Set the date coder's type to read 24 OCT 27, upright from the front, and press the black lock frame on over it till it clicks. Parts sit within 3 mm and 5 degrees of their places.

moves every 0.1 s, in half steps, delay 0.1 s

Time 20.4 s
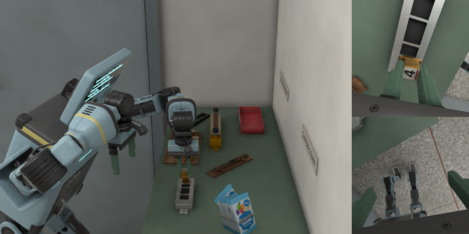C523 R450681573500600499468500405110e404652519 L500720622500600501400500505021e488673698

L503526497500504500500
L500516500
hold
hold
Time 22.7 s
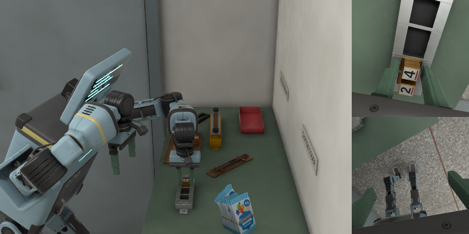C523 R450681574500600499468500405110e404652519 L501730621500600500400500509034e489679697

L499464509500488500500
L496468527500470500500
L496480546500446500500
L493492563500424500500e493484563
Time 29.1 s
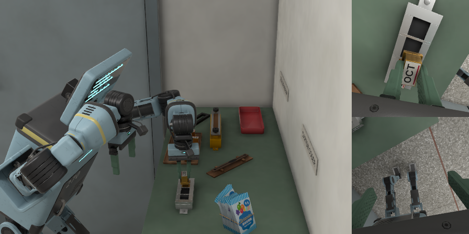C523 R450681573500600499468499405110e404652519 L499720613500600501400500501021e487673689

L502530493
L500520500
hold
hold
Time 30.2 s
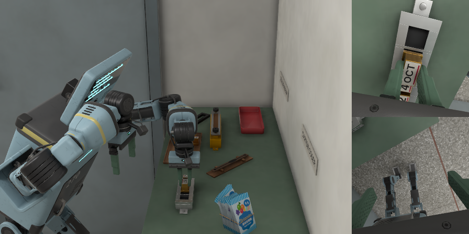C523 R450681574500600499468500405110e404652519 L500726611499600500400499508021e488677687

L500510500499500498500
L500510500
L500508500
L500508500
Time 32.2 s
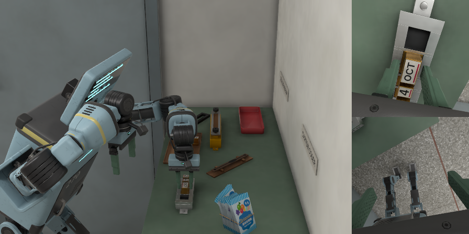C523 R450681574500600499468500405110e404652519 L500727611500600500400500508033e488678687

L507478561500526500503
L510490589500536500500
L512498608501546502500
L515504615503550501500
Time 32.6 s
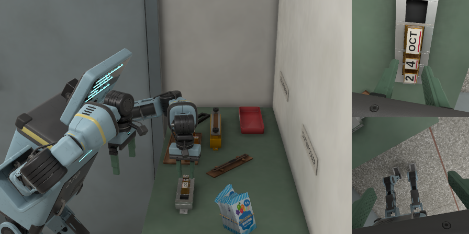C523 R450681574500600499468500405110e404652519 L501722624501600500404501526036e489677699

L515504617502550499500
L514502618500550500500e477508609
L514502620501550502500
L514502620503550501500
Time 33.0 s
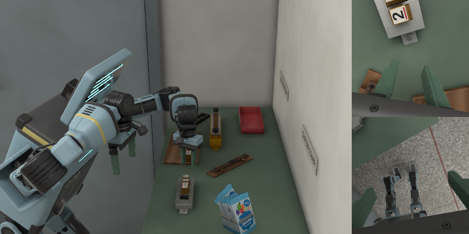C523 R450681574500600499468500405110e404652519 L504723649501600500420501560036e486680723

L515504617502552499500
L515502617500552500500
L514502618501550502500
L514502618503550501500e445514577
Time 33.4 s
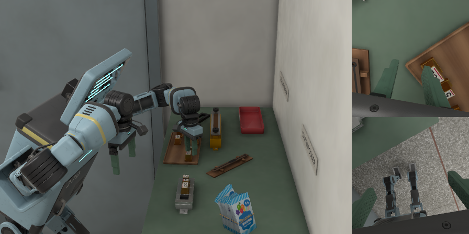C523 R450681574500600499468500405110e404652519 L508723675501600499448501585036e477684744

L515502617502552499500e443508569
L515502617500552500500
L515504615500550500500
L512502608502546499500
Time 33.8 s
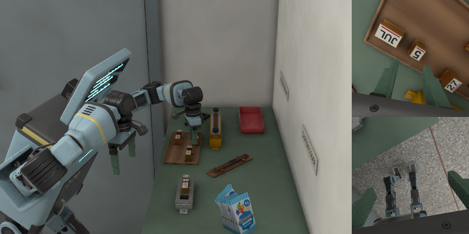C523 R450681574500600499468500405110e404652519 L511724700500600500483500599036e465687760

L511502591502540499500
L507502561500528500500
L504502532500516500500
L502500512
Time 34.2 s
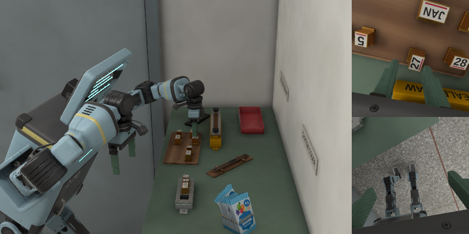C523 R450681574500600499468500405110e404652519 L513724720500600499512501599036e456690767

hold
hold
L502508499
L502518499502500499500
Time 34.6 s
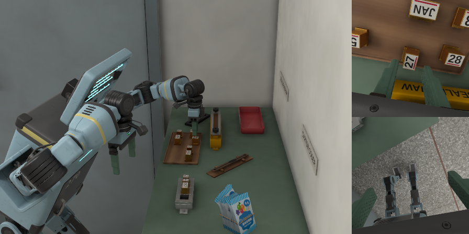C523 R450681574500600499468500405110e404652519 L513724721500600500515500599036e455690768

L500532500
L500542500
L501536502
L500524500
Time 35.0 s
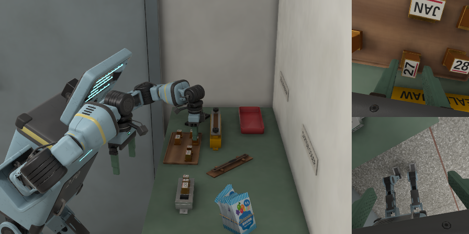C523 R450681574500600499468500405110e404652519 L513732721500600501514499599036e454691768

hold
L500504500
L500500500
hold
L500500500500500500464
hold
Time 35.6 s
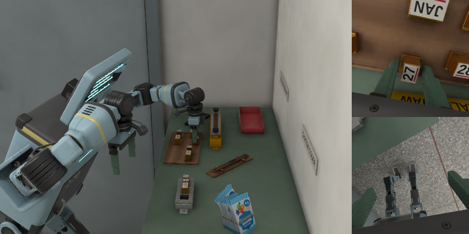C523 R450681574500600499468499405110e404652519 L513734721500600500515499599036e454692769

hold
hold
L499496498
L500476494500496500500
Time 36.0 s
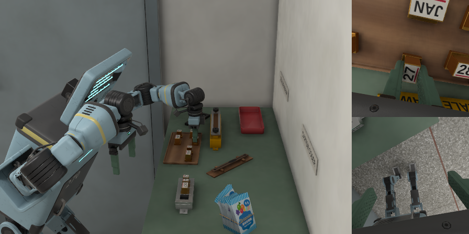C523 R450681574500600499468500405110e404652519 L513734721500600500515499599021e454692769

L499452484500492500500
Re500500500 L493430454501482502500e530476477
L489422423501472502500e546470462
L487444397500462500500e553468451
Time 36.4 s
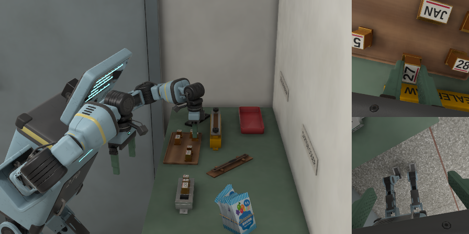C523 R450681574500600499468499405110e404652519 L513725717500600500507500600021e457689766

L486476382500454500500
L485494379500452500500
L485500377498452501500
L485502377498450501500
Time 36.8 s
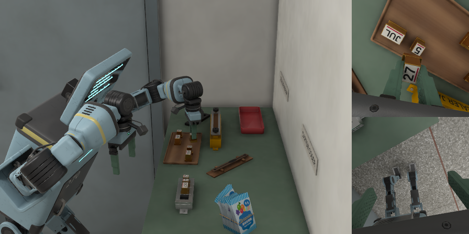C523 R450681574500600499468499405110e404652519 L510717693500600501476499597021e470684754

L485500377500450500500e550476416
L486500376499452498500
L487498378499452498500
L485498379498450501500
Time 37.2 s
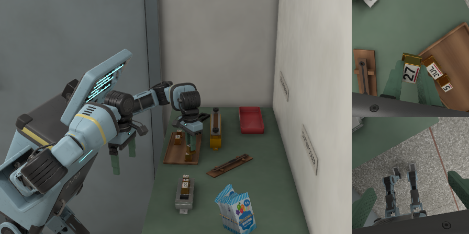C523 R450681574500600499468499405110e404653519 L507717666500600501443499582021e481679736

L485500377498450501500
L485502377499452498500
L485500377499452498500e512478389
L485500379499452498500
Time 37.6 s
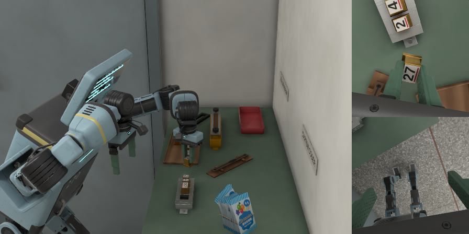C523 R450681574500600499468499405110e404652519 L504717639500600501417499556021e488676712

L485498379497452499500
L487502384497454499500
L488506394499458498500
L491520423500470500500
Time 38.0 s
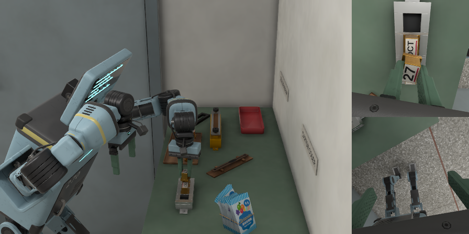C523 R450681574500600499468499405110e404652519 L500717613500600501403500524021e487673688

L496532455500482500500
L501532483497492499500
L501526496
L501514502500500500500
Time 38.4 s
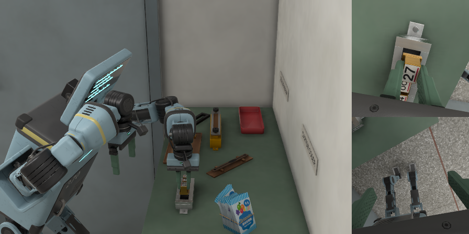C523 R450681574500600499468499405110e404652519 L499723601500600501400500509021e485676676

hold
L500500500
hold
hold
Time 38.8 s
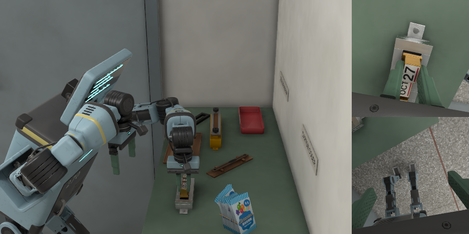C523 R450681574500600499468500405110e404652519 L499725601500600501400500509021e485677676

L501504497
L501508497
L499510498
L500510500
L500512500
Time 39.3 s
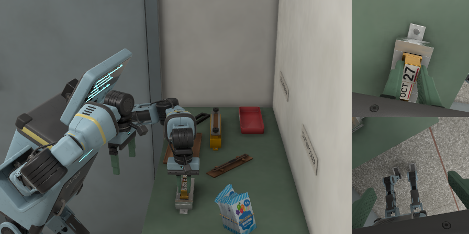C523 R450681574500600499468500405110e404652519 L499726601500600501400500509021e485677676

L500512500
L500514500
L500510500
hold
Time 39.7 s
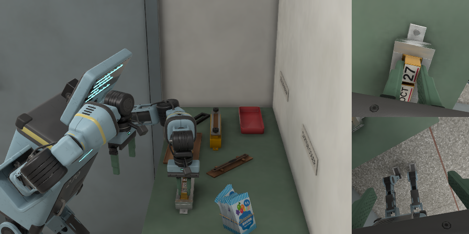C523 R450681574500600499468499405110e404652519 L499729601500600501400500509021e486679676

hold
L500502500500500500513
hold
hold
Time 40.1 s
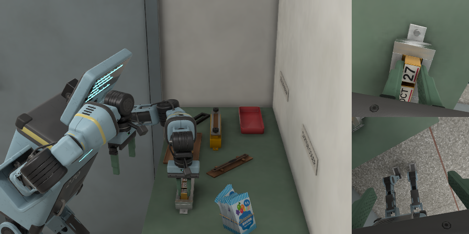C523 R450681574500600499468500405110e404652519 L499729601500600501400500509028e486679676

hold
L500490500
L500472500
L502462514
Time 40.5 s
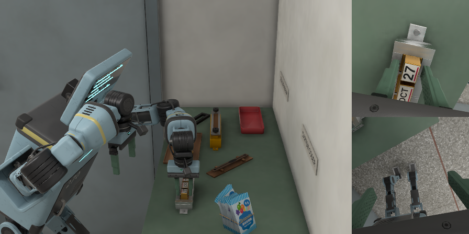C523 R450681574500600499468499405110e404652519 L499728601500600501400500509034e486679676

L503466535500502500500
L507480565500504500532
L512494595500508500500e515494596
L515502615500510500500e512498614
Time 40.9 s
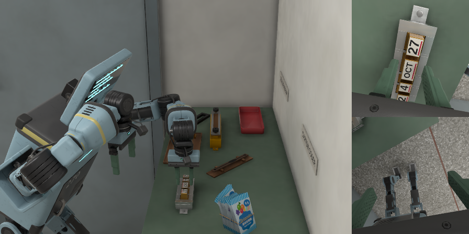C523 R450681574500600499468500405110e404652519 L500722611500600500401500511044e487676684

L513504622501510502500
L513504622501510502500
L513508622501510502500
L515504621500510500500
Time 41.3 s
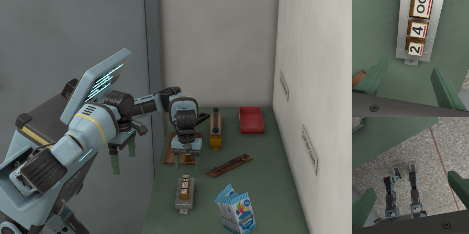C523 R450681574500600499468500405110e404652519 L503723637500600500402500519066e488677709

L515504621500510500500e471508609
L513504622503510501500
L513504622503510501500
L513504622501510502500
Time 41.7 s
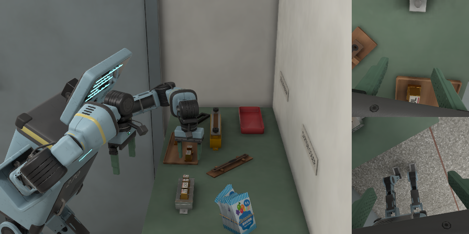C523 R450681574500600499468500405110e404652519 L506724664500600500403500526066e482679733

L515504621500508500500
L515504621500508500500
L513504622500510500500
L513504622502510499500
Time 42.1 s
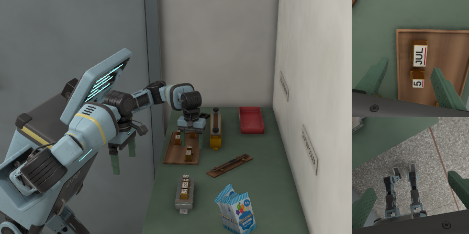C523 R450681574500600499468500405110e404652519 L509725690500600500405500533066e471684752

L513504622502510499500
L515504621500510500500
L515504621501510502500
L515504621503510501500
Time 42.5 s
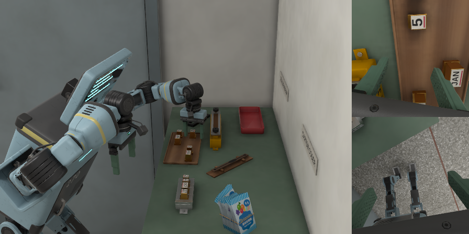C523 R450681574500600499468500405110e404652519 L512726717500600500408500540066e458688766

L514504620502510499500
L513504622500510500500
L513504622500510500500
L515504621502510499500
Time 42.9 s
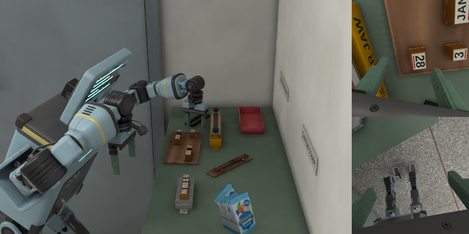C523 R450681574500600499468500405110e404652519 L514726744499600500411499546066e448691773

L515504621502510499500
L515504621502510499500
L515504621501510497500
L514504618500510500500
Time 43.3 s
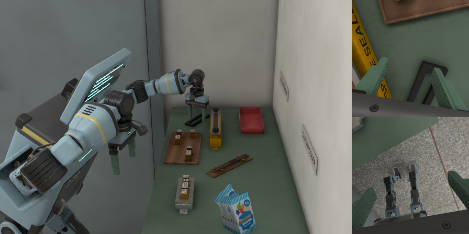C523 R450681574500600499468500405110e404652519 L517727770499600500415499553066e444692775

L513504609500510500500
L514504586502508499500
L511502558
Re500502500 L507500529502502499500e509490495
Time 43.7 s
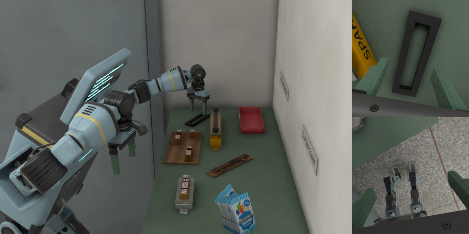C523 R450681574500600499468500405110e404652519 L519728791499600500418499558066e447691773

hold
L503498501
hold
hold
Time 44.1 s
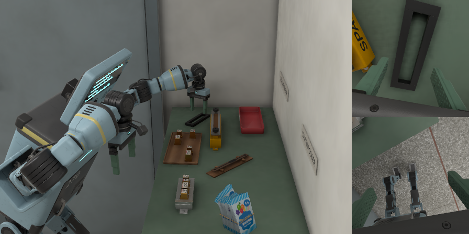C523 R450681574500600499468500405110e404652519 L520728794499600500419499558066e448690772

L500508500
L499520498
L500534500
L502544499
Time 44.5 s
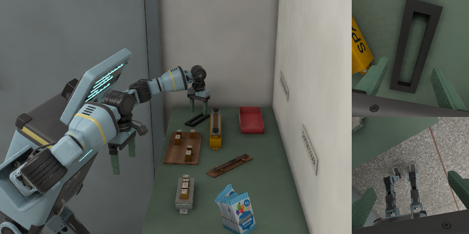C523 R450681574500600499468500405110e404652519 L520731794499600500419499558066e448690772

L502538499
L500526500
L498512501
hold
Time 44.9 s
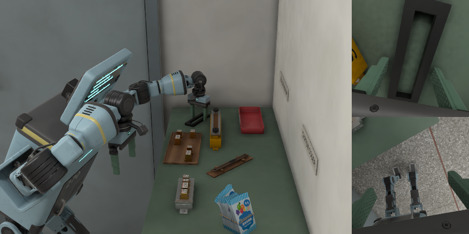C523 R450681574500600499468500405110e404652519 L520738794499600500419499558066e447692773

hold
L503486501
L504470505
L508456512
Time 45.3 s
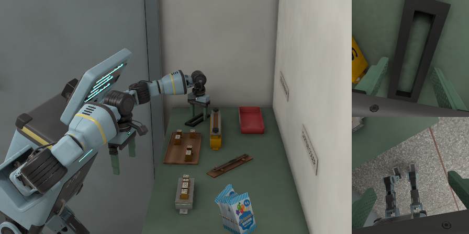C523 R450681574500600499468499405110e404652519 L520736794499600500419499558066e447692773

L512452517
L511466515
L509486510502500499500
hold
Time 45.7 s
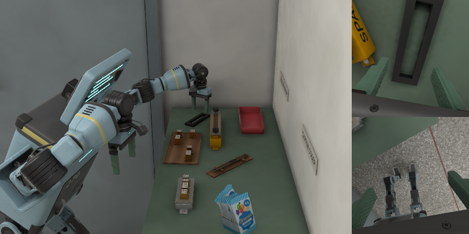C523 R450681574500600499468500405110e404652519 L522728797499600500419499558066e452689770

hold
hold
L496510495
L492520490
L489534485
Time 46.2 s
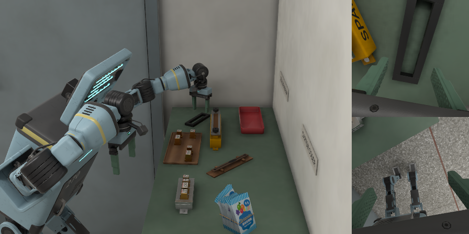C523 R450681574500600499468500405110e404652519 L523729797500600501419499558066e452689770

L486542484499502498500
L490538489
L496526495498500501500
hold
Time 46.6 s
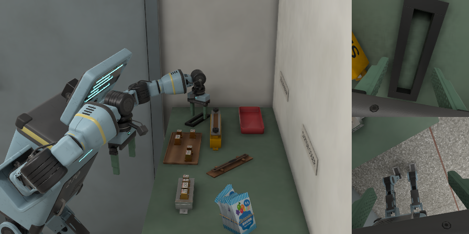C523 R450681574500600499468500405110e404652519 L520737794500600501419500559066e446692773

L502504499
hold
L498500501
hold
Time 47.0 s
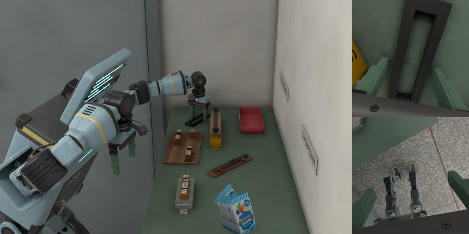C523 R450681574500600499468500405110e404652519 L520738794500600500419500559066e447692773

L500496500
L503484501
L504470505
L508458512
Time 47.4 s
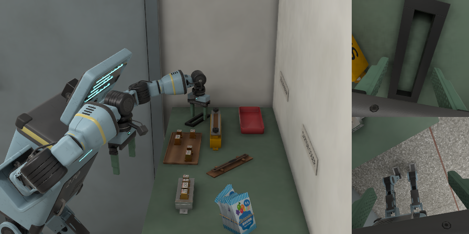C523 R450681574500600499468499405110e404652519 L520736794500600500419500559066e447692773

L512454517
L511468515
L510486511
hold
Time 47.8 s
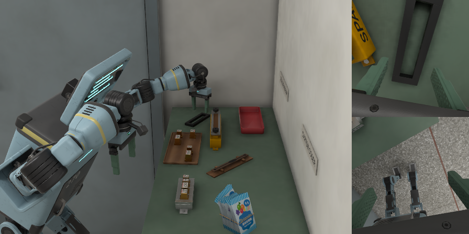C523 R450681574500600499468500405110e404652519 L522728797500600500419500559066e452689770

hold
hold
L496510495
L491520490
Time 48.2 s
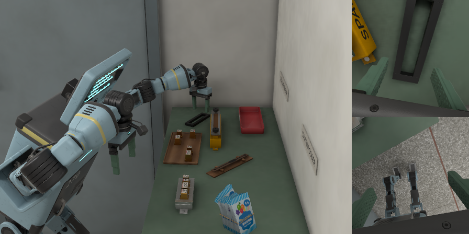C523 R450681574500600499468499405110e404652519 L523728797500600500419500559066e453689769

L487534485
L486544482
L489538487
L496526495
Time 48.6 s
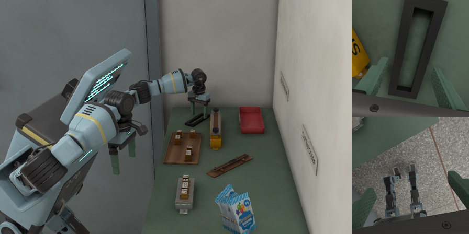C523 R450681574500600499468500405110e404652519 L520736794500600501419499559066e448692772

L499512498
hold
L500500500
hold
L500500500500500500460
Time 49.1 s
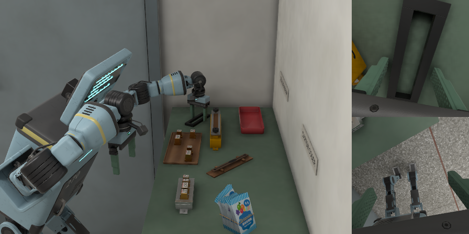C523 R450681574500600499468500405110e404652519 L520738794500600500419500559066e446693773

L500500500500500500460
L500500500500500500460
L500500500500500500490
L500496500500500500490
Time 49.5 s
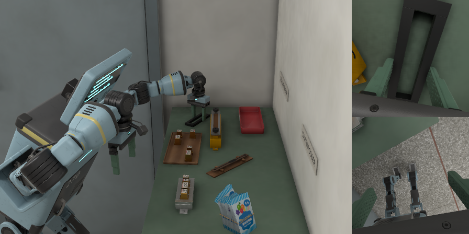C523 R450681574500600499468500405110e404652519 L520738794500600500419500559051e446693773

L500476500500500500490
L500450500
L500424500
L499408498
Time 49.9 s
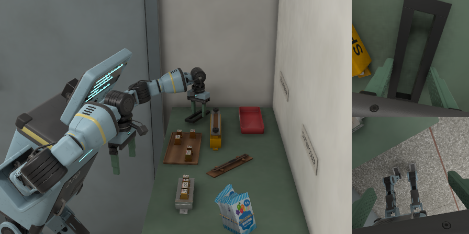C523 R450681574500600499468499405110e404652519 L520731794500600500419500559051e447692773

L498412488502498499500
L497432472
L493462441501496502500
L490488411499492503500
